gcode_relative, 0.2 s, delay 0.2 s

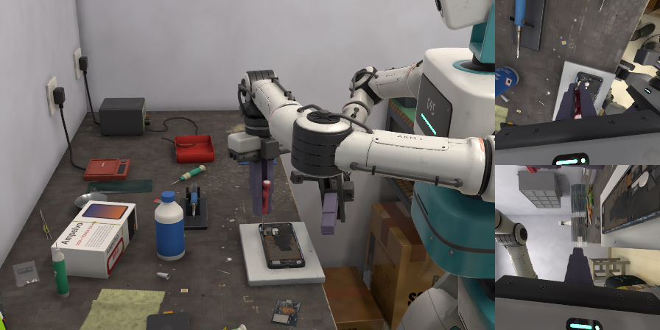R 311 -2 86, 15 99 -6, -16 -3 -99, 0. L 440 -96 75, -4 7 -100, -85 -53 -1, 11. Base. Camera 432 973 646, 3 -91 -41, -100 -4 1

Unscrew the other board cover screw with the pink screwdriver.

T1 G91 G1 X0.0 Y0.0 Z0.0 A0.0 B0.0 C0.0 S0.2
T2 G91 G1 X-0.3 Y0.3 Z0.0 A0.0 B0.0 C0.0 S0.0
